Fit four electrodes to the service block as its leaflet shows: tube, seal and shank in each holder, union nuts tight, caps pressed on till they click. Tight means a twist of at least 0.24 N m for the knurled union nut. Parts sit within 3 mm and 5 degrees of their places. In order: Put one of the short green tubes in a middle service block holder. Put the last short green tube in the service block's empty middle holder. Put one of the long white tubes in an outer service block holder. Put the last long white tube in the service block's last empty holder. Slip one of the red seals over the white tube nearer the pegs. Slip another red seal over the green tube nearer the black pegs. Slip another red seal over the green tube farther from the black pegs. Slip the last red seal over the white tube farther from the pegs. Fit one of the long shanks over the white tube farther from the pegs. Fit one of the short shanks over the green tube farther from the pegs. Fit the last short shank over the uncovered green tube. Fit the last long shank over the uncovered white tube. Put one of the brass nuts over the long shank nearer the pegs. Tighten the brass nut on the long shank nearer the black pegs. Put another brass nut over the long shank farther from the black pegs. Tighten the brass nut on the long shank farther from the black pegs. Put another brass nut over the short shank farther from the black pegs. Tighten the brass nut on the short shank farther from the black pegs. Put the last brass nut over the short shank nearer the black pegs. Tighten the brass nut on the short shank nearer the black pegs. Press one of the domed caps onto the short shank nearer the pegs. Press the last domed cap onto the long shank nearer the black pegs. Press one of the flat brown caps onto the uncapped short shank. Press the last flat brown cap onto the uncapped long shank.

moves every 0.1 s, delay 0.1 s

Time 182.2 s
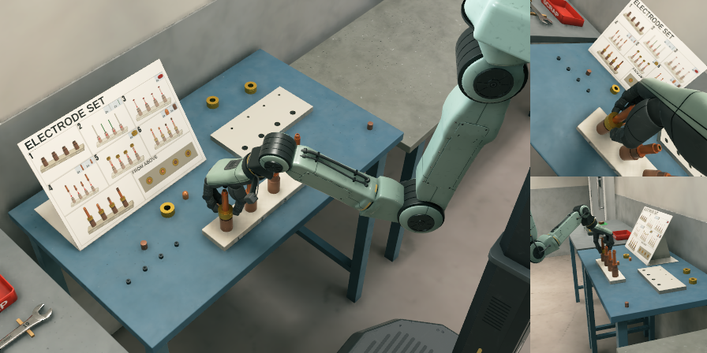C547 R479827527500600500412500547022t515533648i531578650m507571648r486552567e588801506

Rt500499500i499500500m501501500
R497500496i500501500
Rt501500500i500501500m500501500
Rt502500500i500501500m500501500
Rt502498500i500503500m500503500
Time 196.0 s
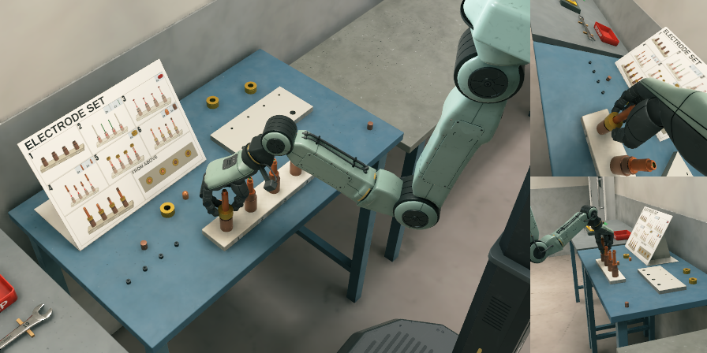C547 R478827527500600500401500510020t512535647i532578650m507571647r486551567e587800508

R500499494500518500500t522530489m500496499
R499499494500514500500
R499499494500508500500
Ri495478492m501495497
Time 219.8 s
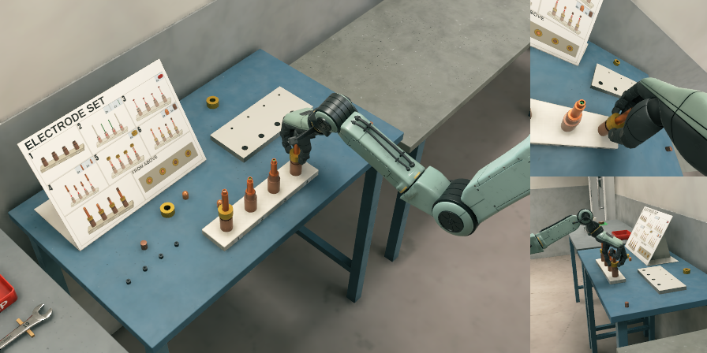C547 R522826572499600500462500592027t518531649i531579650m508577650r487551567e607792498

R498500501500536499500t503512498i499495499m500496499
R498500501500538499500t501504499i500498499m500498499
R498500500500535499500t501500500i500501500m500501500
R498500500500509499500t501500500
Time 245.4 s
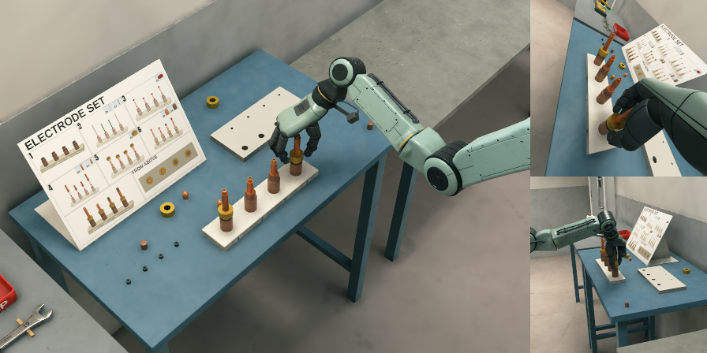C547 R522827572500600501405501470040t519526648i531585650m508585649r487548579e604783518

R500499500499464500500t501504500i500496500m500496500
R500499499499467500500i500495500
R500499499499474500500t500504500i500495500m500496500
R500498500500486500500t500503500i500495500m500496500
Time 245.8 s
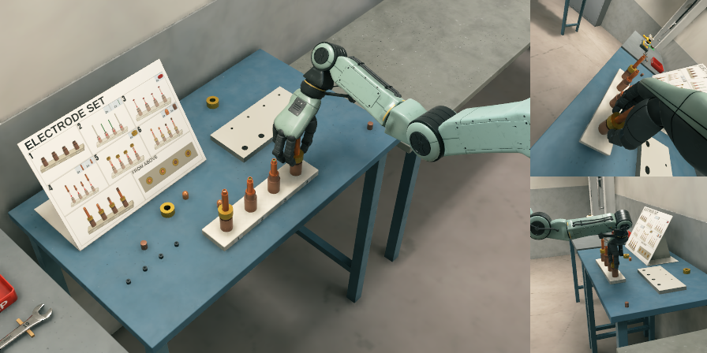C547 R522827572500600500432500426033t520530648i531582650m508582649r487548579e594769530

Rt500503500i500501500m500496500
R500499500t500498500m500496500
Rt500501500i500498499m500501500
R500500500499504500500t500505499i500495499m500499499r500500499
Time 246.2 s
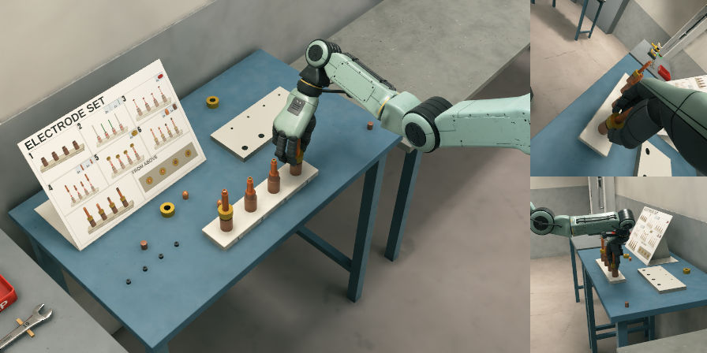C547 R522827572500600500438500421031t519530649i531582650m508579650r487548579e591765533

R500500500500515500500t500507499i499494499m500498499r500500496
R500500500500526500500
R501500500500532500500t501506499m500498499r500500496
R500500500500536500500t502508498i499495499m500497499r500500497
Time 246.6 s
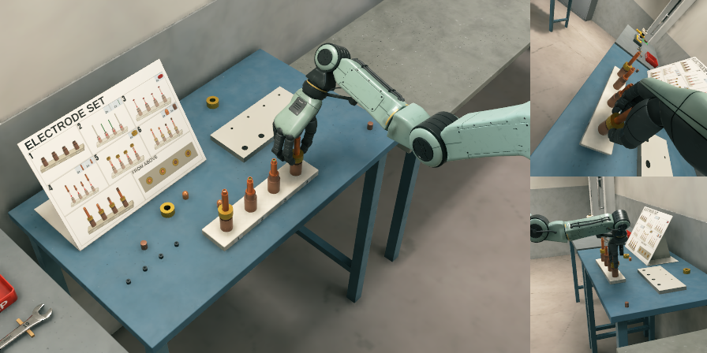C547 R522827572500600500419500442029t519531648i531580650m508579649r487548576e596772529

R500501500500537500500t502509498i499494499r500500497
R500500500500536500500t502510498m500496499r500501497
R500500500501535500500t502511498i499493499r500501497
R500500499501534500500t502512497i499493498r500501497
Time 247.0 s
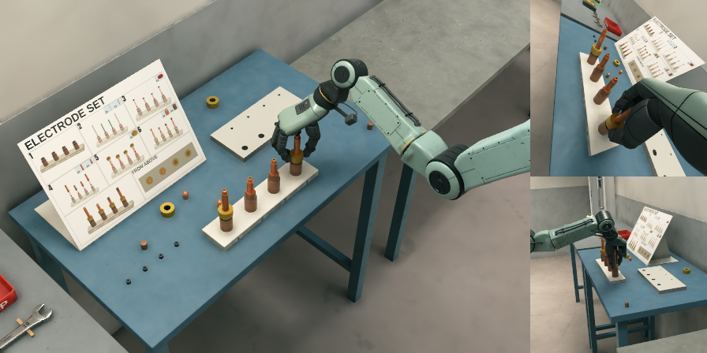C547 R522827572501600499400501494028t519532648i531580650m508578649r487549572e605784516

R499500499501533500500r500501497
R499501500501532500500t503512497
R499500500500531500500m499496499r499501498
R499500500500530500500
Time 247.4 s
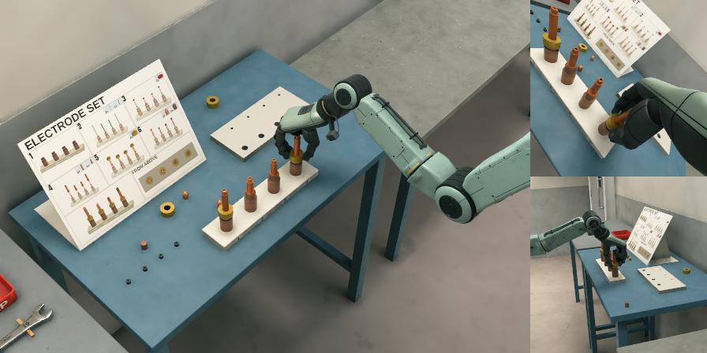C547 R522827572500600500410500543028t517531648i531578650m509578649r487550568e609791505

R499500500501520500500t506513498r500501499
hold
hold
R498500500500500500500
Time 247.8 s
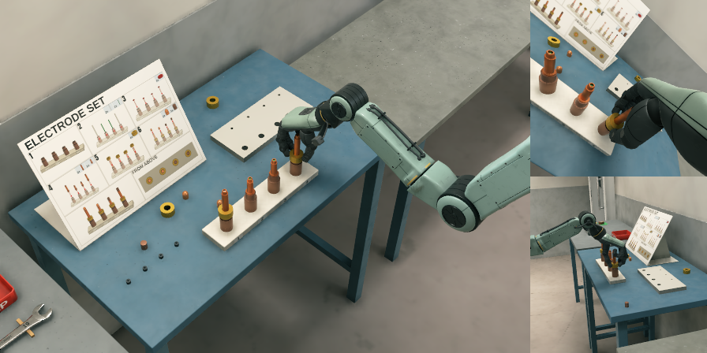C547 R522827572500600500423500563026t516531648i531578650m508576649r486552567e610792501

Rt508512497
Rt509515497i499494499r500500501
R498500499500506500500t509524493i498489497m500493497
R498500500500514500500t510531489i498485495m500489495
R498500500500517499500
R497500500500517499500t511533489i497483495m500489496
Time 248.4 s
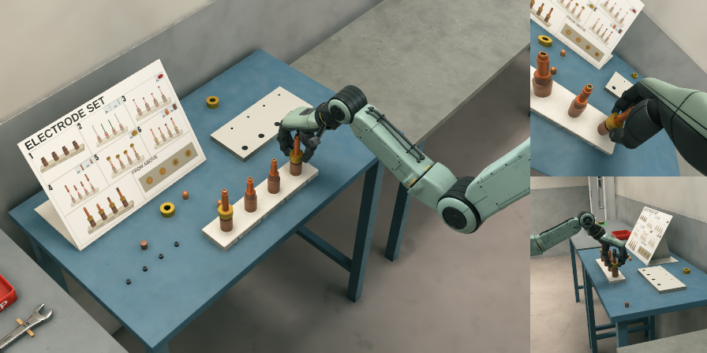C547 R522827572499600500430499571025t516532648i531578650m508575648r486552568e610793500

R497500500500518500500
R498500501500518500500t512532489m499489496
R498500501500518500500
R498500501500518499500
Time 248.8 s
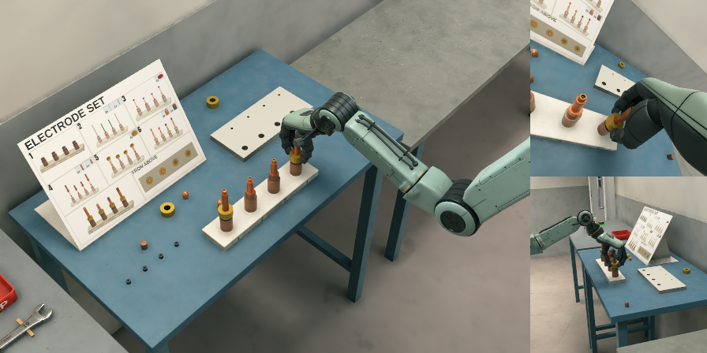C547 R522827572499600500451499587024t515532648i531577650m508574649r486552568e608792498

R498500501500512499500t514533489r500500499
hold
Rt517533489
hold
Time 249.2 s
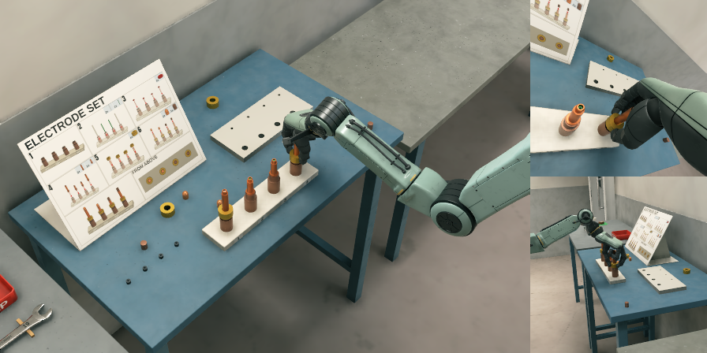C547 R522827572500600500466499594024t513532648i531576650m507574649r486552567e606792497

R498500501500502500500
R498500501500507500500t518533489
R498500502499513499500
R498500502499516499500
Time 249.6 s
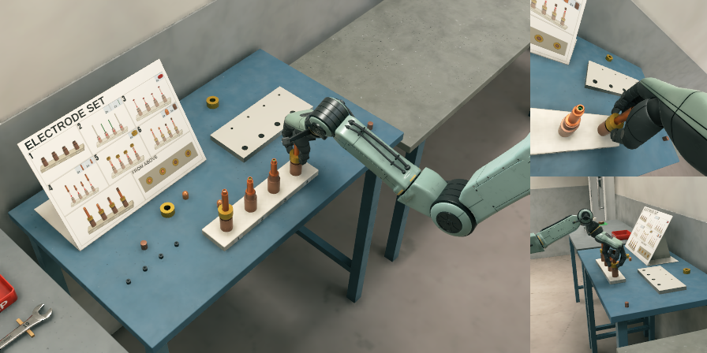C547 R522827572499600501469499595024t514532648i531577650m507574649r486552567e605792497

R497500501500517500500t519534488i497483494
R497500501500517500500
R497500501500516499500
R497500501500512499500t521534488i496483494m500491496
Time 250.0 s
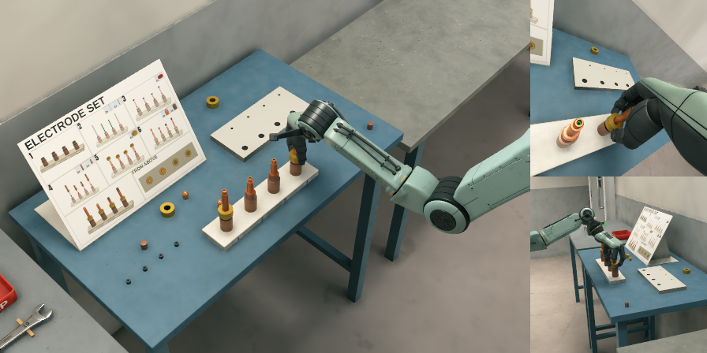C547 R523827572499600500492500600023t513532648i532576650m507574649r486552567e601790498

hold
R497500502
hold
Rt519530491i496485495m499492497
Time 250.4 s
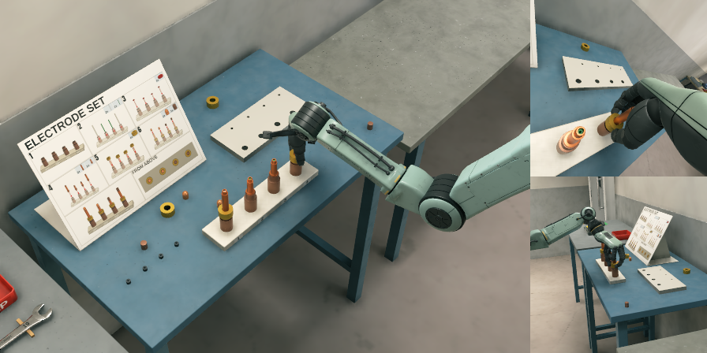C547 R523827572500600501501499600023t512532648i532576650m508574649r486552567e599789498

Rt509512498i498494498m500497499
Rt500499500i501500500m500501500
Ri501500500m501502501
Rt501500500i501501500m500502500
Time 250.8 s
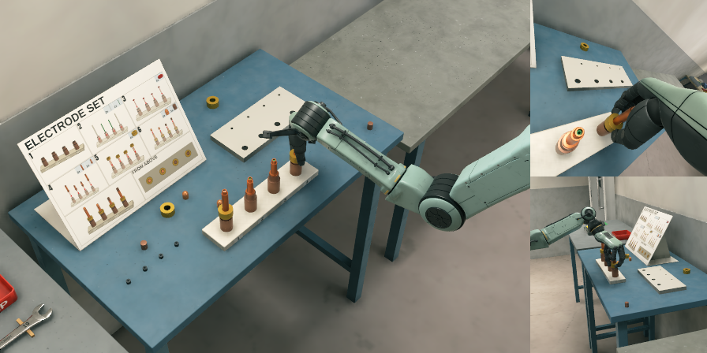C547 R523827573500600501502499600025t511531648i532577650m507573648r486552567e598788498

Rt502500500m500502500
Rt503500500i500503500m500503500
R499500500t505497500i500506500m500507500r500499502
Rt508496500i499507500m500508500r500498506
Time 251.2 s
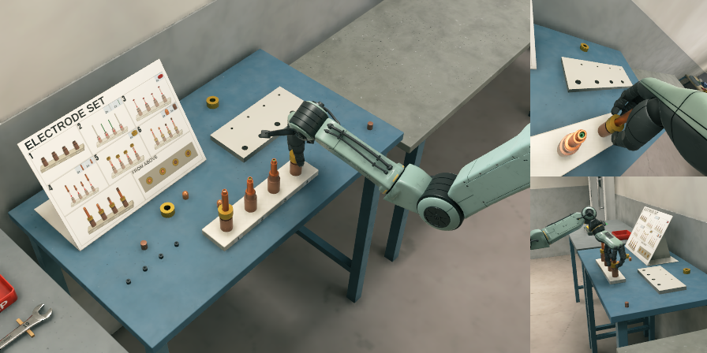C547 R522827573500600501503499600030t510528648i533578650m508577649r486552567e598788498

Rt509498500m500506501r500499507
R500500500t505500500i499502500m500503501r500499507
R500493500i499501500r500499506
R500484500t500501500r500499505
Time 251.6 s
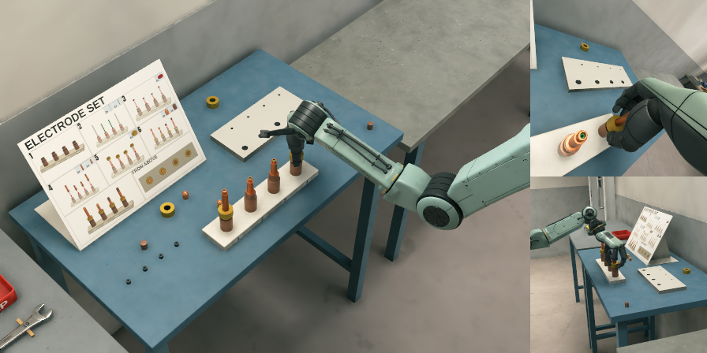C547 R522827573500600500503500600041t520525648i531585650m508585650r486550575e598788499

R500471500m500501500
R501461500t500499500i500502500m500503500
R500458500t500497500i500504500m500505500
R500462501
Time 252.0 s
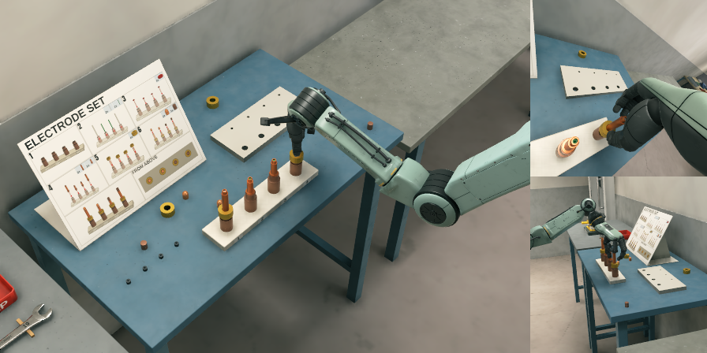C547 R522815573500600501503499600041t520526648i531586650m508586650r487549579e595786500

R497472506499496499500
R494481513499491500500
R490492524500486500500
R485500534500483500500
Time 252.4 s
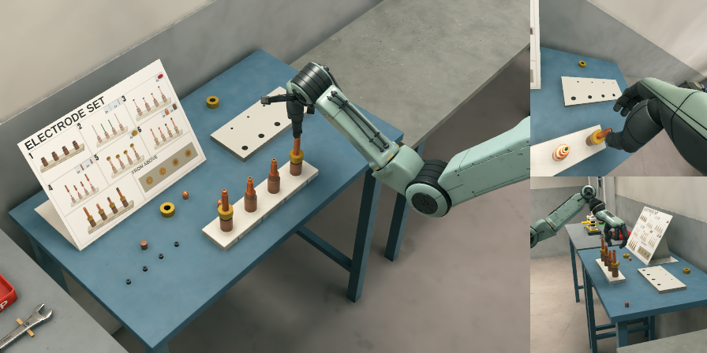C547 R521802575500600500496500600047t520523648i531589650m508590650r487549579e591783504

R484507539500482500500
R484511539500482501500
R485515535500481501500
R487518530501481501500
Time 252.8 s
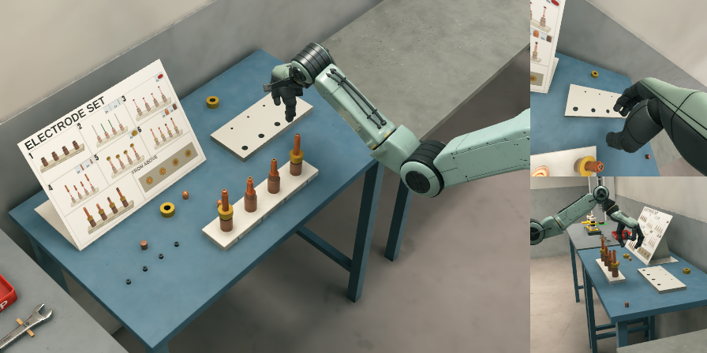C547 R514804591501600499469501595048t520523648i531590650m508590650r487549579e589777514

R490522525501482502500
R491525521501482502500
R493530517501481501500
R494534514501481501500
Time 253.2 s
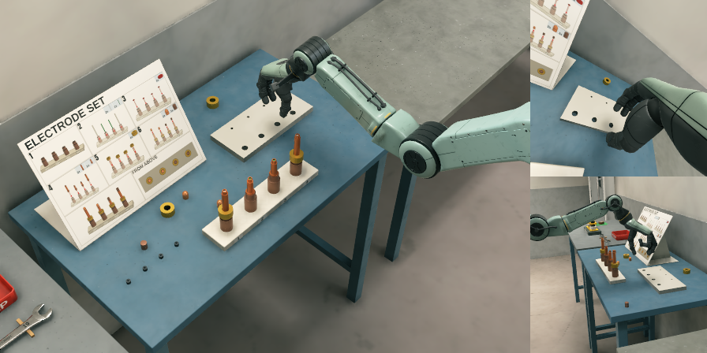C547 R508814603501600499443501582048t520523648i531590650m508590650r487549579e590772522

R496536510500482502500
R498535506500482502500
R499529502501485501500
R500520501501490501500
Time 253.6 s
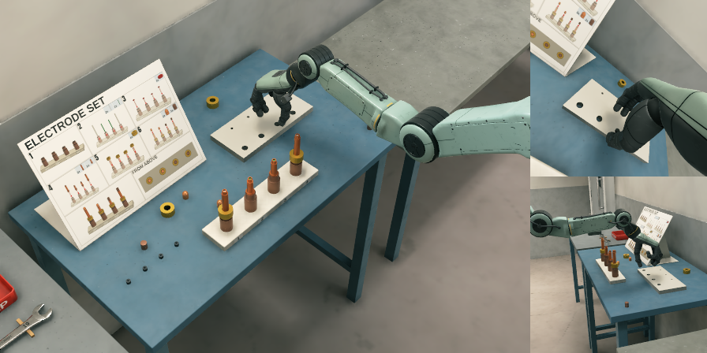C547 R506829608501600499422501563048t520523648i531590650m508590650r487549579e590767529

R500511500500495501500
hold
hold
hold
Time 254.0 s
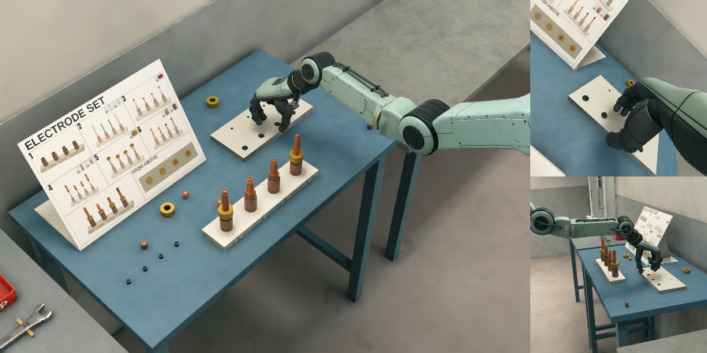C547 R506834608500600500417500555048t520523648i531590650m508590650r487549579e590765531

hold
hold
B505500500
B514500500
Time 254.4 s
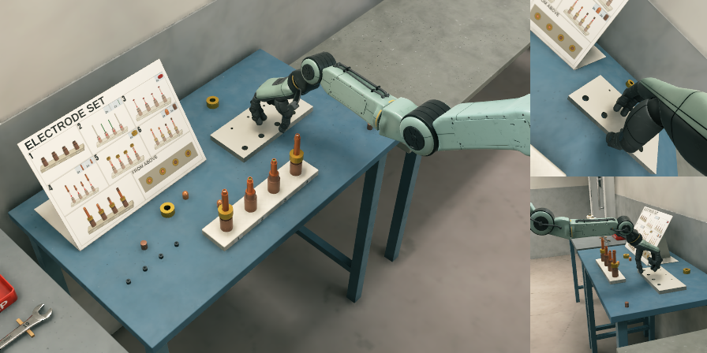C547 R506834608500600500417500555048t520523648i531590650m508590650r487549579e590765531

B526500500
B537500500
R497504502 B545500500
B551500500
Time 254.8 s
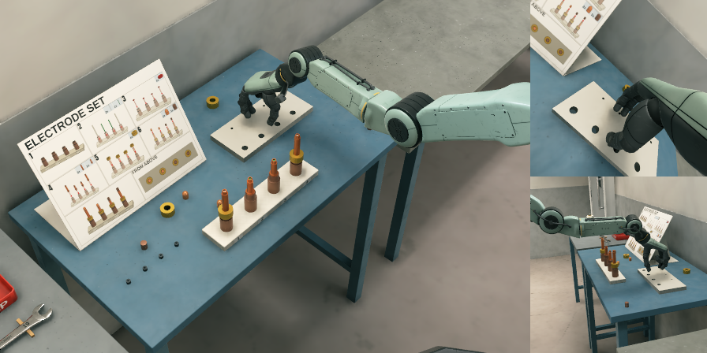C547 R496834616500600500417500555048t520523648i531590650m508590650r487549579e582766538

B554500499
B554500499
B552500500
B548500500
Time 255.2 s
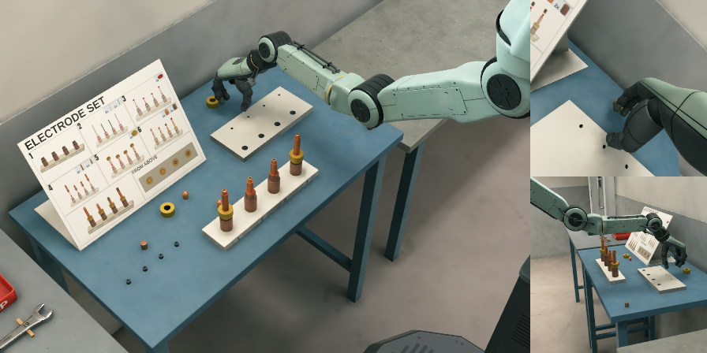C547 R477834631500600500417500555048t520523648i531590650m508590650r487549579e564765553

B540500500
B530500500
B519500500
B508500500
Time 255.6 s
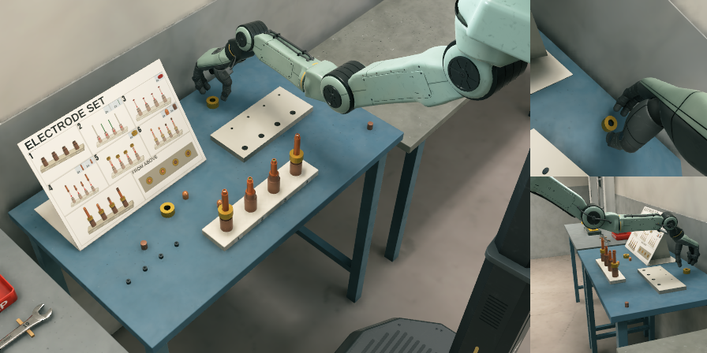C547 R464835642500600500417501555048t520523648i531590650m508590650r487549579e550765564

hold
hold
hold
hold
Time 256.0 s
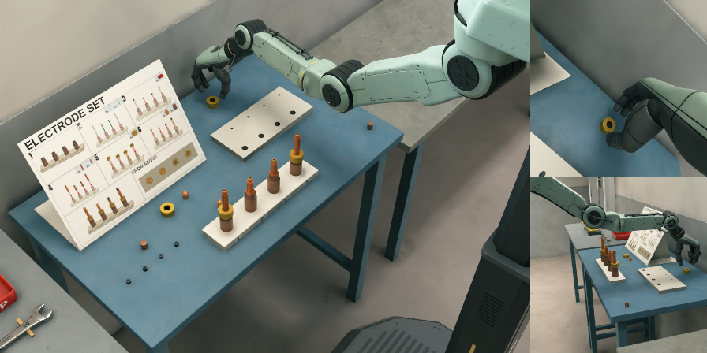C547 R464834642500600500417500555048t520523648i531590650m508590650r487549579e548765565

hold
hold
hold
R500506500t500501500i500499500m500499500
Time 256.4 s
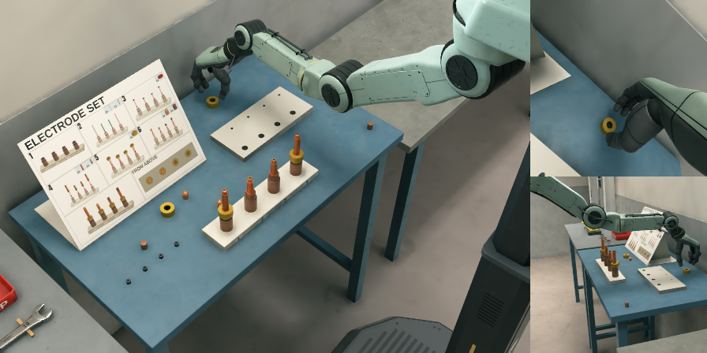C547 R464834642500600500417500555048t520523648i531590650m508590650r487549579e548765565

R498514501t500505500i500495500m500495500
R498518502
R499519501i500496500m500495500
R500515500t500503500i500496500m500495500
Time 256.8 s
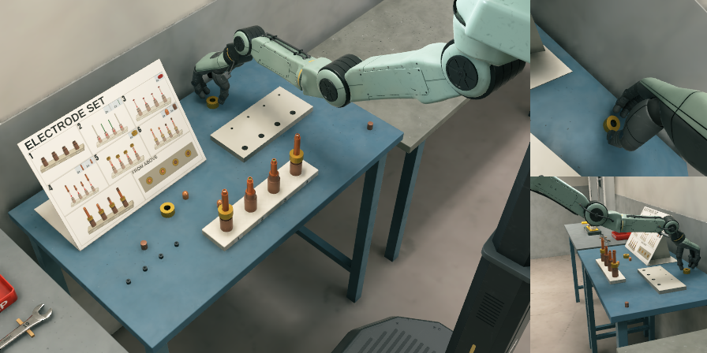C547 R464841642500600500417501555039t520527648i531585650m508585650r487549579e547763567

R500509500i500496500m500495500
R500503500t500502500i500496500m500495500
R500501500t500503500i500496500m500495500
Ri500495500m500495500
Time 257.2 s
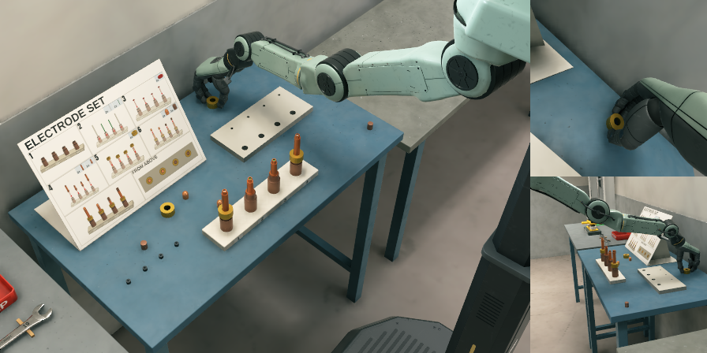C547 R464844642500600500417500555031t520529648i531581650m508579650r487549579e545760568

Rt500501500i500499500m500499500
Rt500509498i499497499m500497498r500500498
Rt501516496i499494498m500494497r500500496
R500499500t501518496i499492498m500492497
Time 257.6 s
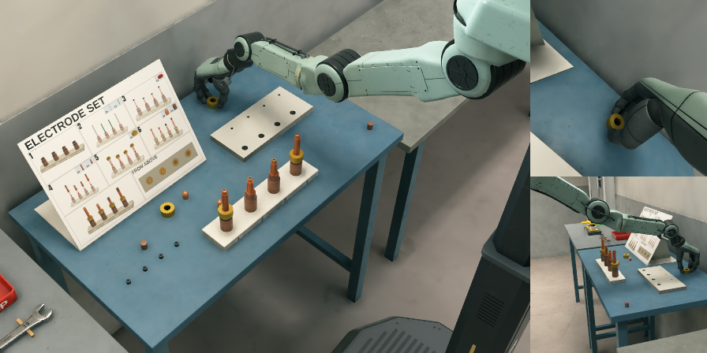C547 R464844642500600500417500555028t520531648i531579650m508578650r487549578e545760568

R500492500t501518496i499491498m500491497r500500497
R500485498500499500500r500500497
R502481492500497500500r500500497
R505480485500494500500r500501497
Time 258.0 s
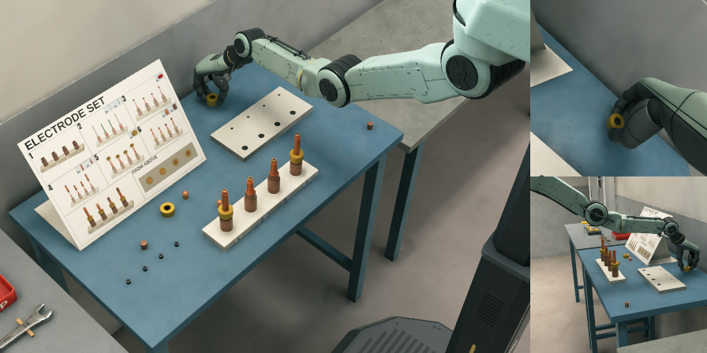C547 R464840642500600500416500554027t520532648i531579650m508578650r487549574e547763567

R507479480500492500500r500501497
R508479475499489500500
R509480472499487500500r500501497
R511479467499486500500
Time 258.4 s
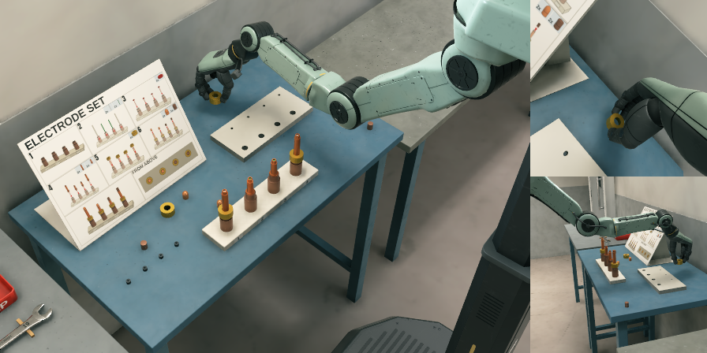C547 R467831632500600500409499542027t520532648i531579650m508578650r487550570e553773560

R513478461499484499500
R514478458499482499500r500501499
R513478457499481499500
R513478456499482499500
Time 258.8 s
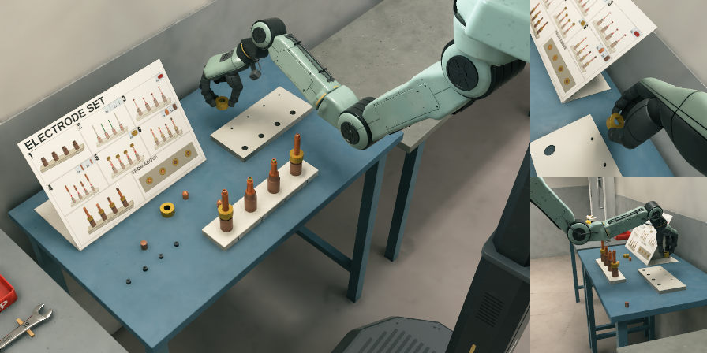C547 R473821615500600501402499518027t520532648i531579650m508577650r486551568e559782552

R514479456498482499500
R514479456498482499500
R514479456498482500500
R513480457498481500500
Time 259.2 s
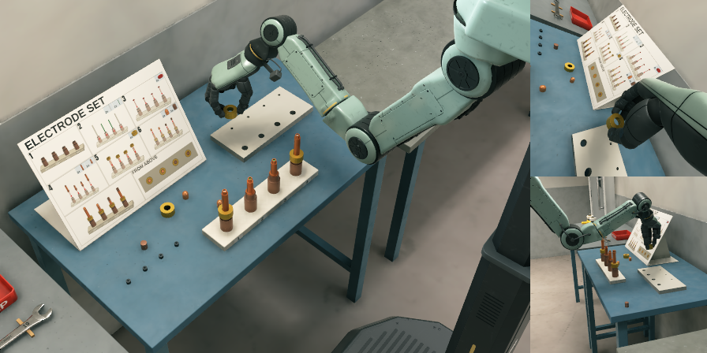C547 R480811595500600501400500491027t520532648i531579650m508577650r486551568e563787545

R513482457499481499500
R512484462499483499500
R510489467498484499500
R507494476498487499500
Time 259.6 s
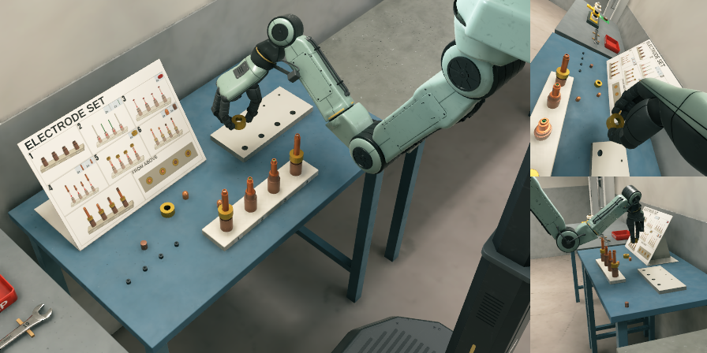C547 R486804578499600501406500466027t520532648i531579650m508577650r486551568e566790540

R504500485499492499500
R502502492499496499500
hold
hold
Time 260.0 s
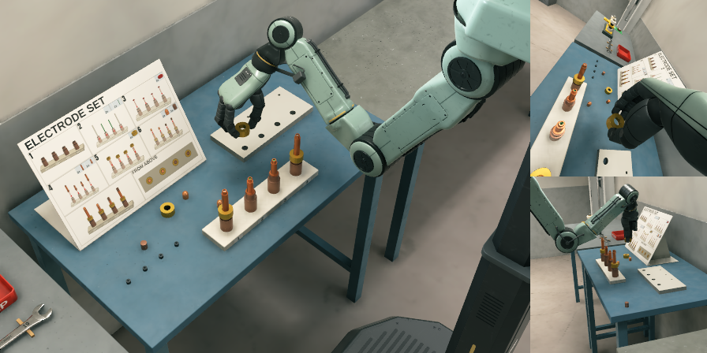C547 R488804572500600500410500456027t520532648i531579650m508577650r486551568e566790539

hold
B498500500
B488500500
B474500500
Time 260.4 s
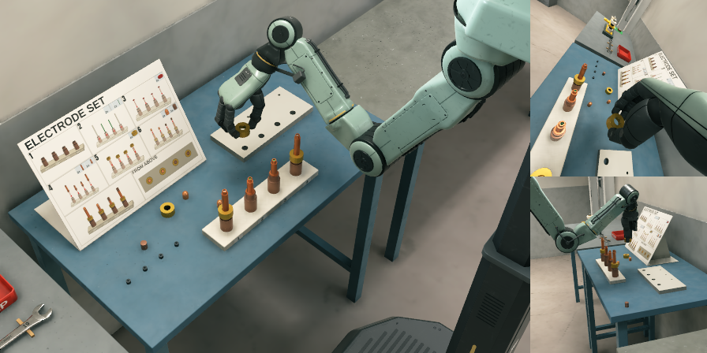C547 R488804572500600500410500456027t520532648i531579650m508577650r486551568e566790539

B462500500
B457500500
B458500500
B466500500
